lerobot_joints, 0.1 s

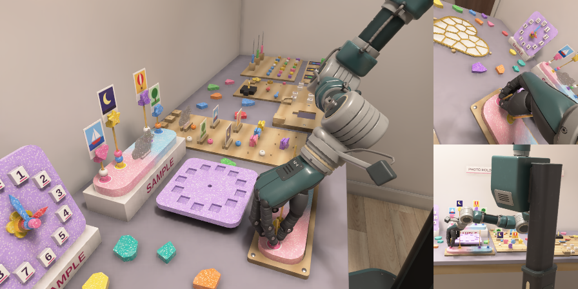R joints 27 14 -60 101 -3 -82 67, 488 68 868, 4 7 -100, 100 -7 4, 0, tips 16 39 124, 24 53 125, 7 55 126, -10 40 66, -21 39 60. Torso joints 801. Base. Camera 669 381 1255, -20 -83 -52, -97 23 1
{"j1.pos": 27.3, "j2.pos": 14.1, "j3.pos": -60.4, "j4.pos": 101.1, "j5.pos": -3.1, "j6.pos": -82.1, "j7.pos": 67.2, "grip.pos": 0, "thumb_x.pos": 15.7, "thumb_y.pos": 38.9, "thumb_z.pos": 124.3, "index_x.pos": 24.3, "index_y.pos": 52.6, "index_z.pos": 125.4, "middle_x.pos": 6.6, "middle_y.pos": 55.1, "middle_z.pos": 125.6, "ring_x.pos": -9.9, "ring_y.pos": 40.1, "ring_z.pos": 66.2, "little_x.pos": -21.2, "little_y.pos": 39.4, "little_z.pos": 59.7, "t1.pos": 801.4, "forward.pos": 0.0, "left.pos": 0.0, "turn_left.pos": 0.0}

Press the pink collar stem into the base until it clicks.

{"j1.pos": 26.8, "j2.pos": 14.0, "j3.pos": -60.6, "j4.pos": 99.7, "j5.pos": -3.6, "j6.pos": -80.7, "j7.pos": 67.5, "grip.pos": 0, "thumb_x.pos": 15.7, "thumb_y.pos": 49.0, "thumb_z.pos": 121.4, "index_x.pos": 23.2, "index_y.pos": 51.3, "index_z.pos": 123.9, "middle_x.pos": 5.6, "middle_y.pos": 48.0, "middle_z.pos": 123.2, "ring_x.pos": -9.9, "ring_y.pos": 40.1, "ring_z.pos": 64.2, "little_x.pos": -21.2, "little_y.pos": 39.4, "little_z.pos": 57.7, "t1.pos": 801.2, "forward.pos": 0.0, "left.pos": 0.0, "turn_left.pos": 0.0}
